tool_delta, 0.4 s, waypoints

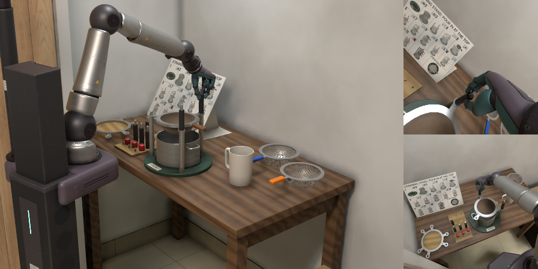R 7 679 2156, 2 100 4, 63 -5 77, 13, tips 15 33 124, 24 62 125, 6 60 125, -10 43 56, -22 41 51. Base. Camera 937, 0 36 93, 100 -1 0

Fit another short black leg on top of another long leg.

R500500503500500500503t500498500i500502500m500502500r500499501l500500500 B500500500
